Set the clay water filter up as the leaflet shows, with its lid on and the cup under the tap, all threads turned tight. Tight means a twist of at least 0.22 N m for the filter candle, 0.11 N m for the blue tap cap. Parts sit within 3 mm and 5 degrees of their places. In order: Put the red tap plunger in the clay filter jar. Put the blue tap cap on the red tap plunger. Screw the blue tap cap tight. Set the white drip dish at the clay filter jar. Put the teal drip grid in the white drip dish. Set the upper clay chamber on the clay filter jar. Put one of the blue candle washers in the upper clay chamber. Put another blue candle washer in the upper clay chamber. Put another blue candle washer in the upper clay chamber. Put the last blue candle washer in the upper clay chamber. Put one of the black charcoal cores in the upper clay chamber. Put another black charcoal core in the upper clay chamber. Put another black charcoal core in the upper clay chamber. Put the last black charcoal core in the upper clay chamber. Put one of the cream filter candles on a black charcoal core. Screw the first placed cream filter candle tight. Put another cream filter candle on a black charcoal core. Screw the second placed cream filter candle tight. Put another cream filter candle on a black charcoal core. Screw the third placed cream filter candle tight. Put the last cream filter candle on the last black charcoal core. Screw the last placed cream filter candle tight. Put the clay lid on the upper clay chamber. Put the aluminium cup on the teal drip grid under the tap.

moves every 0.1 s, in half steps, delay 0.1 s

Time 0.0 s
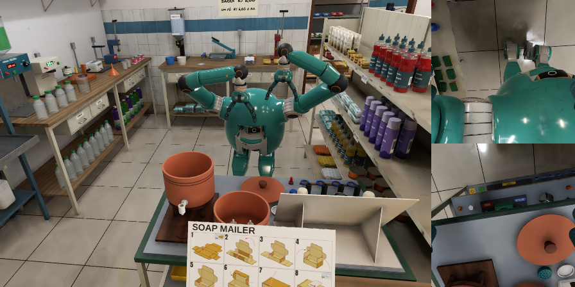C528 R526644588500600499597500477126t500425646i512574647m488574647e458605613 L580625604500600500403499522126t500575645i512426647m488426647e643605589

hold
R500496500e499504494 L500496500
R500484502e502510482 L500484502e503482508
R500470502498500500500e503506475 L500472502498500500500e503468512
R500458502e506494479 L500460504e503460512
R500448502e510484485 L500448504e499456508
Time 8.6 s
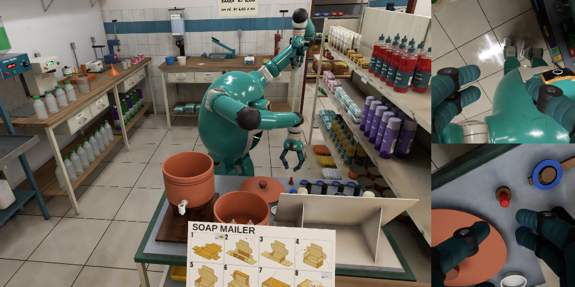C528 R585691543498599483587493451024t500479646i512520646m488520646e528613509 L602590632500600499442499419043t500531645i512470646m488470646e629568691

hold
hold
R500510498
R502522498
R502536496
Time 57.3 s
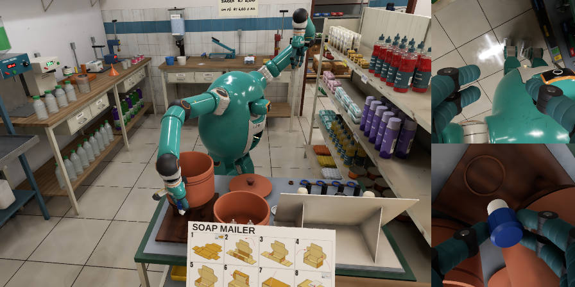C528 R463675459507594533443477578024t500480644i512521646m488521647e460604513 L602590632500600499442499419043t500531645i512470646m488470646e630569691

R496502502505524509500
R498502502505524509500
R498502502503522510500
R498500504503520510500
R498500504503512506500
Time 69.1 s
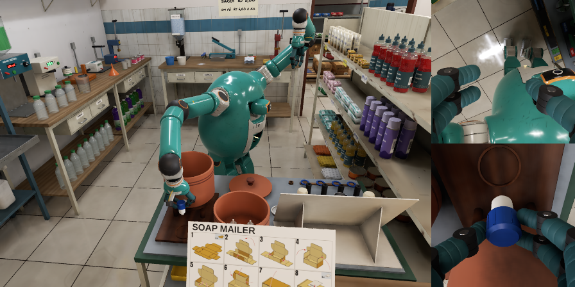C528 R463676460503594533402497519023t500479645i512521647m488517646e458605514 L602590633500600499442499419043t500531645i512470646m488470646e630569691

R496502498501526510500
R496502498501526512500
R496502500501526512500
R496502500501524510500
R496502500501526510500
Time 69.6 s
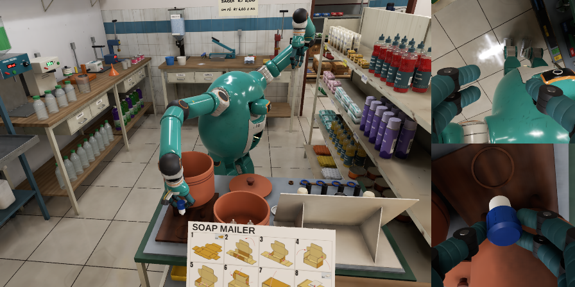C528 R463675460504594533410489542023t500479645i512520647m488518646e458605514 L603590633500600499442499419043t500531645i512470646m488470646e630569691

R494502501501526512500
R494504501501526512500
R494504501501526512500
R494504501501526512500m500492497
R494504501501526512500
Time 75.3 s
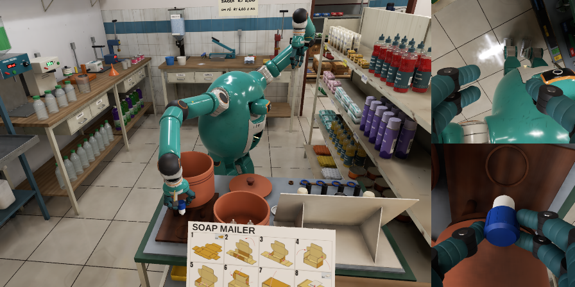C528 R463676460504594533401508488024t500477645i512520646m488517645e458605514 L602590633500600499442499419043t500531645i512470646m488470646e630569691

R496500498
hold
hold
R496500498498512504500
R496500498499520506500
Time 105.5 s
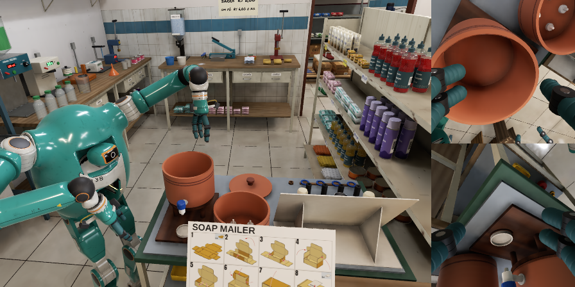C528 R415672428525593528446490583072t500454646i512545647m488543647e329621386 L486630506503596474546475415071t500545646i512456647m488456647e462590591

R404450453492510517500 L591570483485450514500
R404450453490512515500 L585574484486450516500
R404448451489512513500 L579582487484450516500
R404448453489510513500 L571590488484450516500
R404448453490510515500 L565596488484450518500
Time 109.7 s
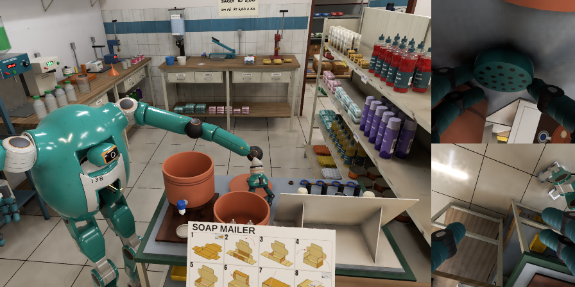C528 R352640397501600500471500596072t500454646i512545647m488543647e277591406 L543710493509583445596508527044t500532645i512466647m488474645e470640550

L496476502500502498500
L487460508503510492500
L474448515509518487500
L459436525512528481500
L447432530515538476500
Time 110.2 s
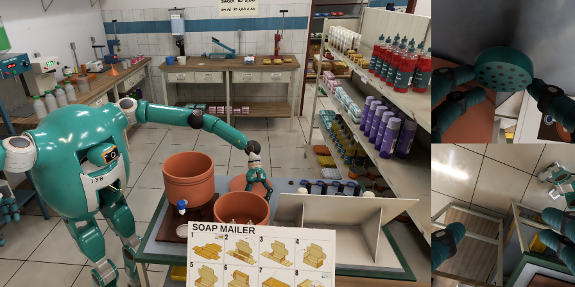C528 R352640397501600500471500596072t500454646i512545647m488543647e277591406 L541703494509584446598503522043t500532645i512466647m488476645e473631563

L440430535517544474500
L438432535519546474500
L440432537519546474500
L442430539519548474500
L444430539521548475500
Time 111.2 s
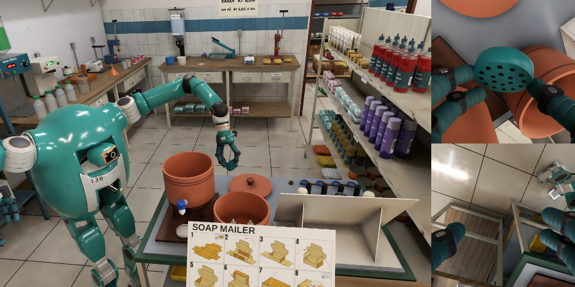C528 R352640397501600500471500596072t500454646i512545647m488543647e277591406 L509664515517594469568467435043t500531645i512466647m488476645e463600597

L437432527524548485500
L434436524524550485500
L428444518525550487500
L423454513525550489500
L415466500525550489500e499476490
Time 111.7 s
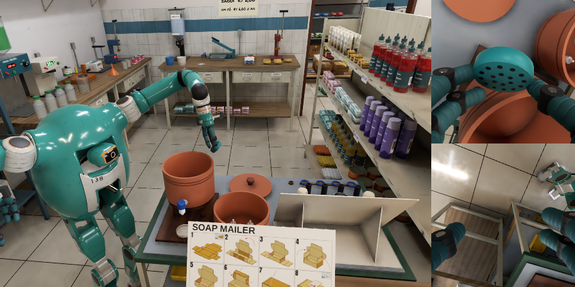C528 R352640397501600500471500596072t500454646i512545647m488543647e277591406 L490646523521596483526478406043t500531645i512466647m488476645e457594604

L412478488525550491500
L416488471527548493500
L422496455527548493500
L432500437528550495500
L441500426526550497500e531478382
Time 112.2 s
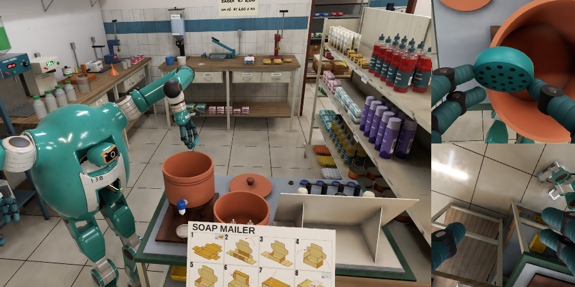C528 R352640397501600500471500596072t500454646i512545647m488543647e277591406 L468640517525597496478502402043t500531645i512466647m488476645e460588593

L452502417526548499500e521476373
L462502412528548499500
L471502407528550499500
L477500404526548501500
L483506403527548503500e482502377
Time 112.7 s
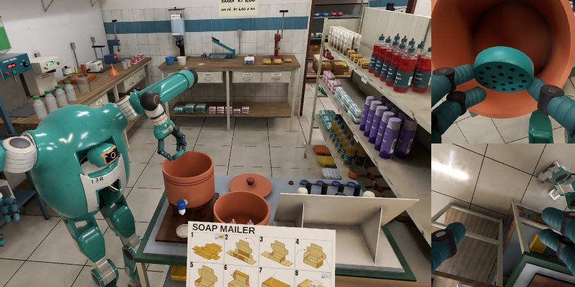C528 R352640397501600500471500596072t500454646i512545647m488543647e277592406 L455641494528596510437526427043t500531645i512466647m488476645e466584558

L487512405527548503500e465488387
L489520409527548505500e459496392
L492532414529548507500e458508396
L495550426529548507500e459518408
L497564436527548507500e464532418
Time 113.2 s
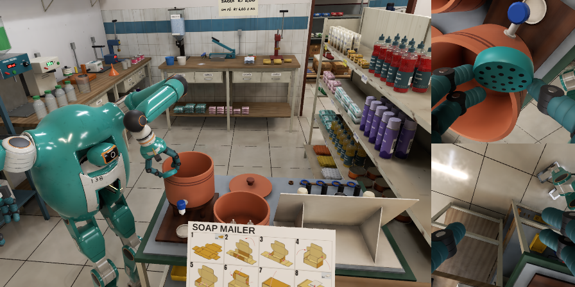C528 R351640397501600500471500596072t500454646i512545647m488543647e277592406 L452645469530593523411536472043t500531645i512466647m488476645e457584526

L494574450527546509500
L493586459529546511500
L495588460530546513500
L498590462530546513500
L502586470528542513500
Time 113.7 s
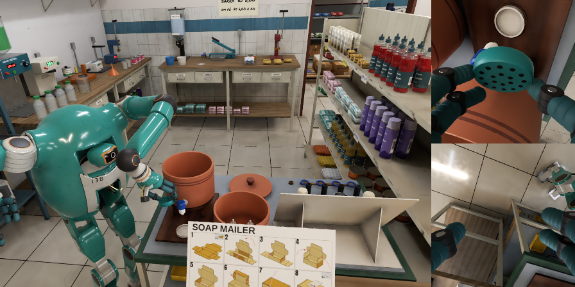C528 R352640397501600500471500596072t500454646i512545647m488543647e277592406 L451666455534587535406527523043t500531645i512466647m488476645e447598505

L507576475524536513500
L508558483517528510500
L505538489511518507500
L501518494506510503500
L500506498
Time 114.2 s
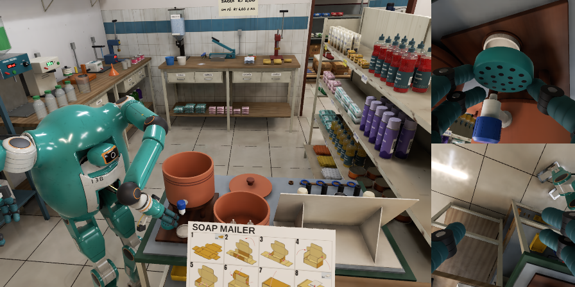C528 R352640397501600500471500596072t500454646i512545647m488543647e277592406 L452684449536583542416509553043t500531645i512466647m488476645e439614495

hold
hold
L505506505
L507514511
L514526518498500498500
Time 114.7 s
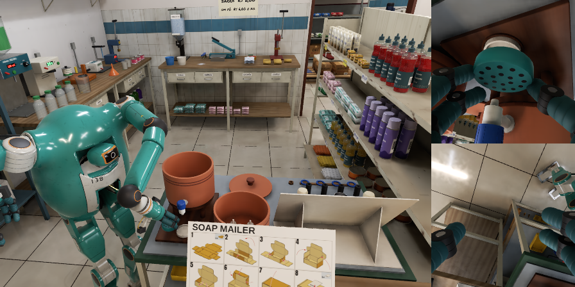C528 R352640397501600500471500596072t500454646i512545647m488543647e277592406 L453686450537583543417508555043t500531645i512466647m488476645e439615495

L521534524
L523540527498500498500
L526542529
L524536529
L521532526498498500500
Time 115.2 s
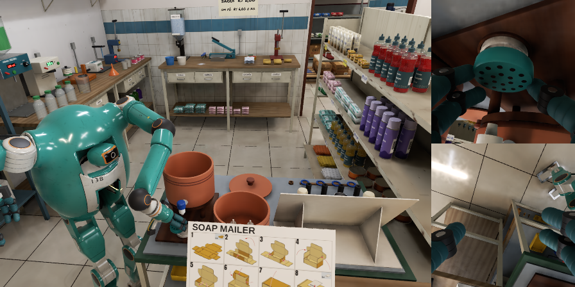C528 R352640397501600500471500596072t500454646i512545647m488543647e277592406 L459696457538583541417511555043t500531645i512466647m488476645e445618500

L519524522
L514520516
L509514511
L507508507
hold
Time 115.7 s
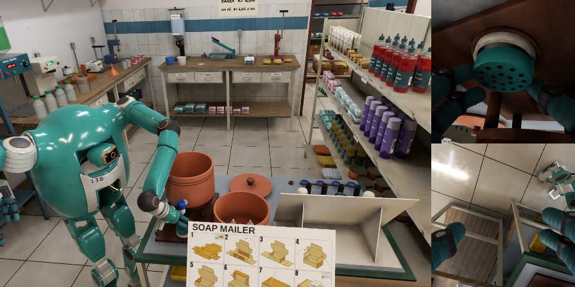C528 R352640397501600500471500596072t500454646i512545647m488543647e277592406 L463702462538583541417511554043t500531645i512466647m488476645e450620504

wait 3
L500502500
L500506500
L500508500
L500510500
L500510500
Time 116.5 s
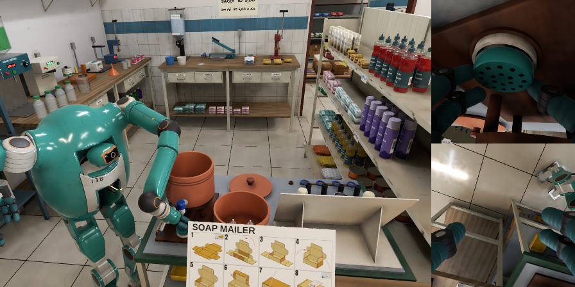C528 R352640397501600500471500596072t500454646i512545647m488543647e277592406 L463703462538583541417511554043t500531645i512466647m488476645e450621504

L500508500
L500508500
L500508500
L500506500
L500500500
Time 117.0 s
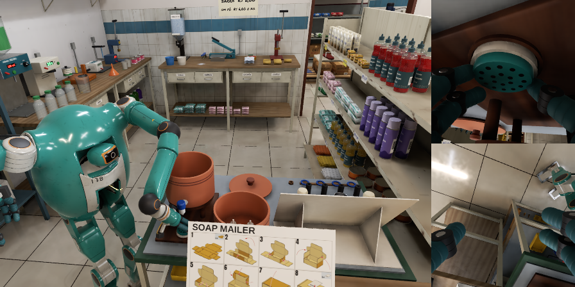C528 R352640397501600500471500596072t500454646i512545647m488543647e277592406 L463705462538583541417511554043t500531645i512466647m488476645e449623503

hold
hold
hold
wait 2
Lt500496500i500506499
L500500502502500500500t500499500i500501500
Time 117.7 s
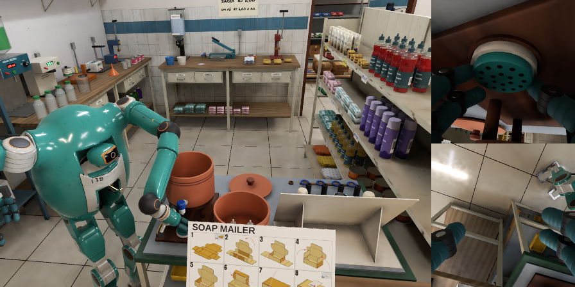C528 R352640397501600500471500596072t500454646i512545647m488543647e277592406 L463705462538583541417511554043t500531645i512466647m488476645e449623503

Lt500502500i500498500m500498500
Lt500503500i500497500m500497500
Lt500504500i500496500m500495500
Lt500508500i500492500m500488501
Li500494500m500488501
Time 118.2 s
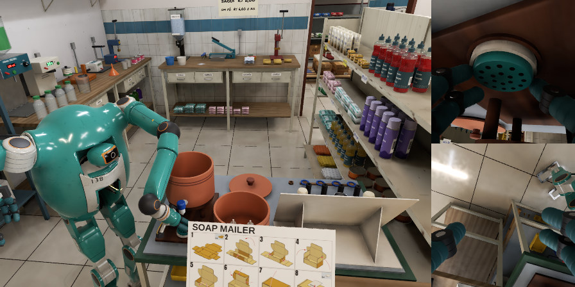C528 R352640397501600500471500596072t500454646i512545647m488543647e277592406 L463705462538583542417511554049t500534645i512463647m488473645e449623503

Lt500505500i500498500m500490501
Li500501500
Lm500497500
hold
hold
R517504504500502498500t500508500i500492500m500492500 L495494495t500492500i500508500m500509500
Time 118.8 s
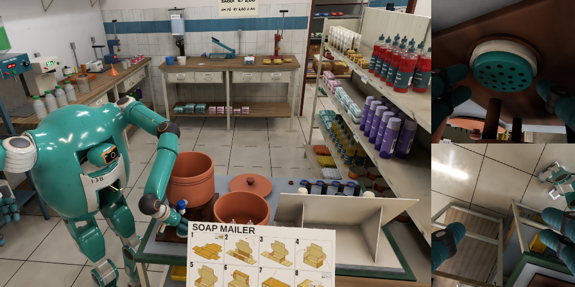C528 R352640397501600500471500596072t500454646i512545647m488543647e277592406 L463705462538583542417511554064t500541645i512459647m488461646e449623503

R537508510498506496500t500512500i500488500m500488500 L491484489500500502500t500488500i500512500m500511500
R563514519495512495500t500512500i500488500m500488500 L481470478i500512500
R586520526493516491500i500493500m500494500 L472456465t500497500i500503500m500502500
R602522528493518489500t500504499i500497499m500497499 L467442458498496500500t500498500i500503500m500502500
R612524531495520489500t500503500i500497500m500497500 L469428457494492497500t500497500i500502500m500502500
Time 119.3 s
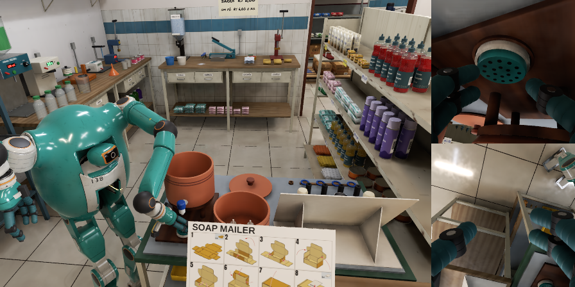C528 R365643401505600497479504598049t500466646i512533647m488532647e288596397 L459698457537583542417510554043t500530645i512470647m488470646e446620500

R619526535494522487500t500502500i500498500m500498500 L482414468483484494500t500493499i500506499m500505500
R619526537492522485500t500505499i500496499m500496499e619532470 L502402482475476491500t500498500i500502500m500501500
R617524537492522485500t500501500i500499500m500499500e617522484 L524396499469468490500t500501500
R617524535494522485500t500504499i500497499m500497499 L540394513465464490500m500499500
R617526535496520484500t500500501i500499501m500499501 L561408523463462490500i500499500
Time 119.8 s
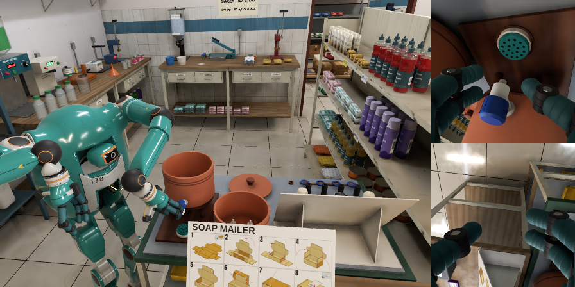C528 R397650410515598489500512599041t500471645i512529646m488529646e320607387 L457674450536587533410524535037t500527645i512473647m488472646e446605502

R617528535496520484500t500502500i500498500m500498500 L578434533463460492500
R619526533496522484500t500499501i500501501m500501501 L595468541463460494500
R619524533496520482500i500499500m500501500 L606494544463460494500
R617526533496520482500 L608514546464460498500
R617526533496520482500i500499500 L608522546462458500500
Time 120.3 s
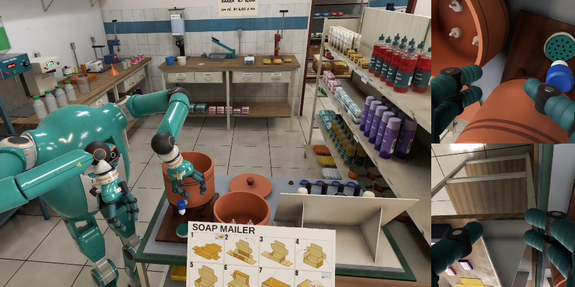C528 R430656420526595481522513597040t500471646i512529647m488528647e352614391 L479660459534593513407536488039t500529645i512472647m488472646e461595525

R617526533496520482500 L608524544462458500500
R617526533498520482500 L610522542462458502500
R616526531498520482500m500499500 L610522542462458504500
R616526531498518480500 L603522540464460506500
R616526531500518480500e572512578 L597520539468464506500
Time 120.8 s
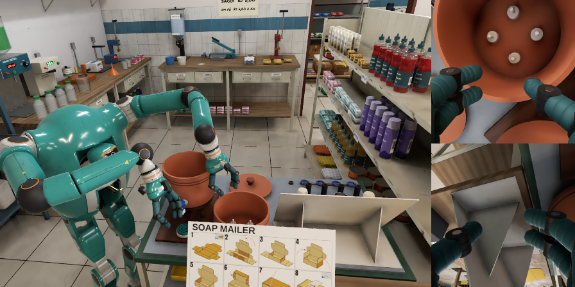C528 R459663429535590474540511591040t500471646i512528647m488529647e377620407 L507665470532595494419524446039t500529645i512472647m488472646e471602547

R616526529500518480500 L587516534471468507500
R606522528500516482500 L563510525479476507500
R593522523500514484500 L540510515486484504500
R570514514498510486500 L519504506492492501500
R545510509499506490500
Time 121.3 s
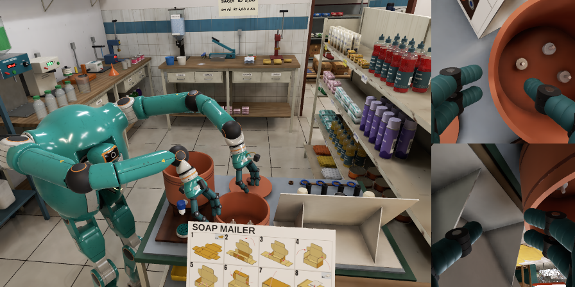C528 R493670439545583467557502582040t500471646i512528647m488528647e396624433 L530670479530593478440501420039t500529645i512472647m488472646e473609555

R522504501
hold
hold
hold
hold
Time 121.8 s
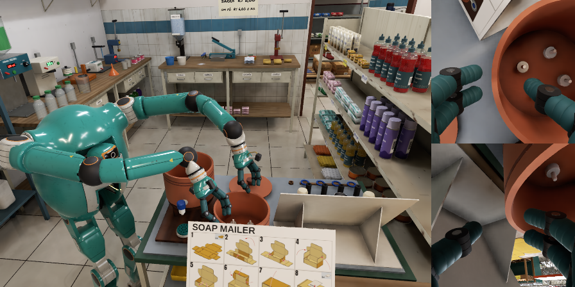C528 R499671440547581465559500581040t500471646i512528647m488528647e399624441 L530670480530593478441500420039t500529645i512472647m488472646e473609555

hold
R502510500t500502500i500499500m500499500 L504512502t500499500i500501500m500501500
R506524499t500506498i500496499m500497499 L508526503t500496499i500504499m500503499
R510538501500502500500t500502500i500499500m500499500 L510542503t500499500i500501500m500501500e501514494
R512542501t500504499i500497499m500497499 L512550503t500496499i500503499m500503499
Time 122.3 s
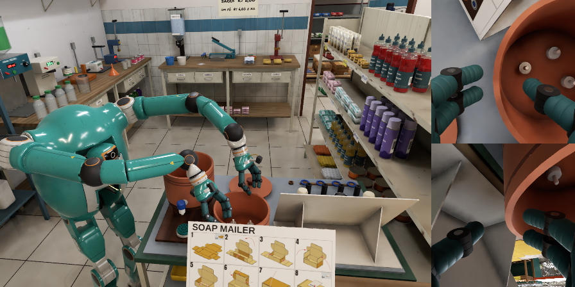C528 R500675440547581465559500580035t500474645i512526646m488526646e399626442 L532674480530593478441500420036t500527645i512474646m488473646e473611555

R510544499t500500501i500498501m500498501 L512550503t500499501i500502501m500502501
R510538497t500502500i500498500m500499500 L510544501t500499500i500502500m500501500
R508528497t500500501m500499500 L506532499t500496499i500504499m500503500
R504516498m500499500 L502518500t500499500i500501500m500501500
R502508498t500499500 L500508500
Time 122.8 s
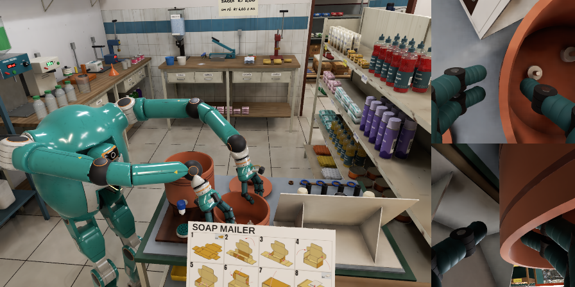C528 R503685439547581465560500580032t500476646i512524646m488524646e401631450 L534685480530593478440500420030t500524645i512477646m488476646e473616552

Lt500502501i500499501
Li500499500
hold
Rt500504500i500496500m500496500 L500500500t500496500i500505500m500504500
Rt500505500m500495500 Lt500495500
Rt500505500i500496500 Lm500504500
Rt500505500i500496500m500495500 Lt500495500i500505500m500504500
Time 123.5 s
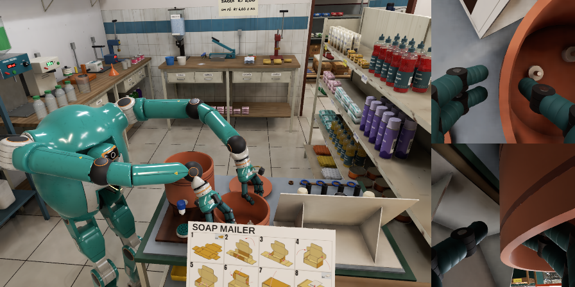C528 R503685439547581465560500580027t500477645i512521646m488521646e401631451 L534686480530593478440500420026t500522645i512479647m488478646e473617552

Rt500505500i500496500m500495500 Lt500495500i500505500m500504500
Rt500505500i500496500 Lt500495500i500505500m500504500
Rt500505500i500496500m500495500 Lt500495500i500505500m500504500
Rt500505500i500496500m500495500 Lt500495500i500505500m500504500
Rt500505500i500496500m500495500 Lt500495500i500505500m500504500
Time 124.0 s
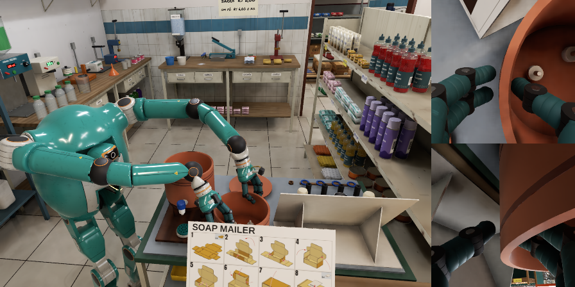C528 R503685439547581465560500580014t500485645i512516646m488515646e401631451 L534686480530593478440500420013t500515645i512486647m488484646e473617552

Rt500505500i500496500m500499500 Lt500495500i500506500m500504500
Rt500505500i500496500m500501500 Lt500501500i500506500m500504500
Rt500505500i500495500 Li500501499m500504500
Rt500505498i500496499m500494498 Lm500504500
Rt500515491i500487494m500485494 Li500500499m500504500
Rt500525484i500479489m500478490 Lm500505500
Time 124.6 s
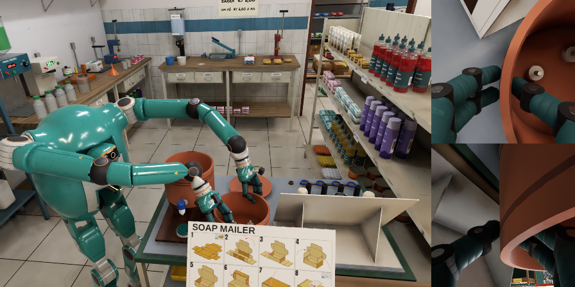C528 R503685439547581465560500580005t500491646i512512647m488514647e401631451 L534686480530593478440500420007t500514646i512490647m488490646e473617552

Rt500527482i500477488m500477489 Lt500499500m500500499
Rm500477489 Lt500488495i500508496m500508496
Lt500478489i500517492m500516492
Lt500471483i500523488m500522488
Lt500473484m500522488
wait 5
L498496500
hold
hold
R498490500 L498488500
R498480500 L498478500
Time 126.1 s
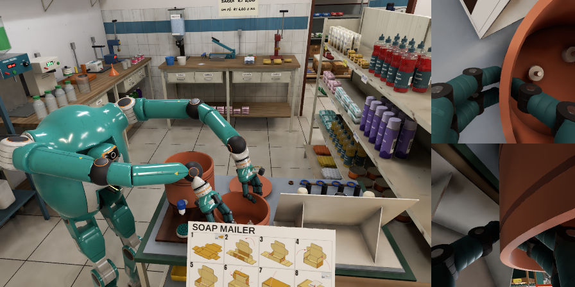C528 R503685439547581465560500580001t500492644i512511646m488512646e401631451 L534686480530593478440500420001t500511645i512492646m488493646e473617552

R496458502 L496456502
R493434505 L495432505
R487414510 L487410510
R483408512 L483404512
R483400512e496446480 L483398512
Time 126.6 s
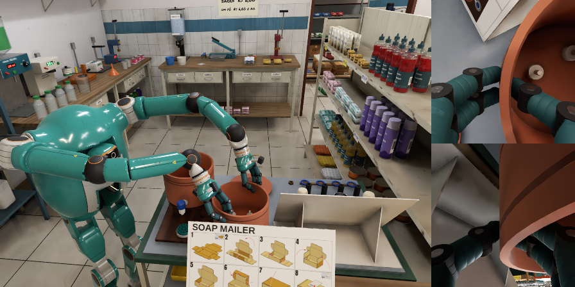C528 R502671440547581465560500580001t500492644i512511646m488511646e400626445 L533671481530593478440500420001t500511645i512492646m488493646e473611555

R483402512e497444488 L483402512
R487396510e498442498 L487396510
R491394507e499444510 L491394507
R496388500e501438526 L496388502
R498384498e501434544 L498384500
